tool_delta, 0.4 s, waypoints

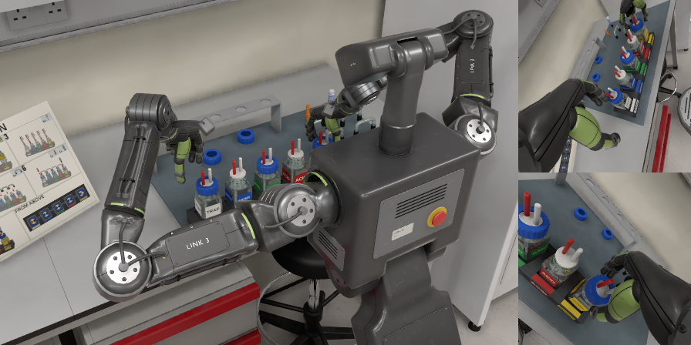R 156 886 1308, 1 100 1, -67 0 74, 61, tips 15 9 124, 24 84 125, 6 85 125, -10 40 66, -22 39 59. L -163 758 1027, 0 100 -1, -29 -1 -96, 60, tips 15 -9 125, 24 -85 126, 7 -84 125, -10 -40 66, -21 -40 59. Base. Camera 1038, -1 60 80, 100 2 0

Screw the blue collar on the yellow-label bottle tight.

R501501496499501427500t500500500i500501500m500501500r500500500l500500500 L499500500500500500501t500500500i500500500m500500500r500500500l500500499
